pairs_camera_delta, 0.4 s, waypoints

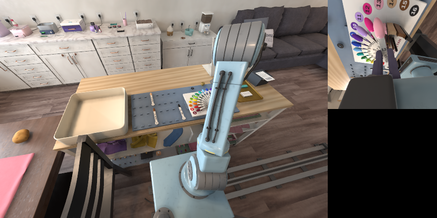R 351 -125 700, 0 62 78, 60 63 -49, 11. Camera 608, 0 -62 -78

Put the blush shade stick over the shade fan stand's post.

position x=+3 y=+6 z=+6 rotation rx=+0.0 ry=+0.0 rz=-0.1 grip=-11
